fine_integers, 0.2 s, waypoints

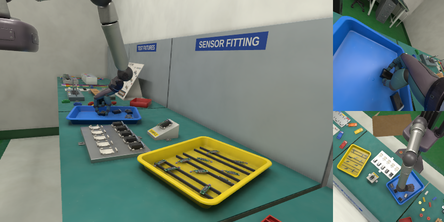R 409 271 817, 3 6 -100, -84 54 0, 14, tips 15 25 124, 15 65 125, 7 44 67, -10 40 59, -21 40 53. Base. Camera 208 -797 1096, 46 86 -23, 89 -46 7
40948,27139,81725,-14830,27035,522,1431,1512,2525,12417,1541,6530,12512,665,4383,6664,-950,3996,5871,-2118,3971,5338,0,0,0

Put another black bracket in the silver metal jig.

40871,26529,84718,-14681,27169,482,52,1603,3684,12109,1685,5474,12224,668,4484,6291,-956,4089,5707,-2080,4004,5237,0,4,-2
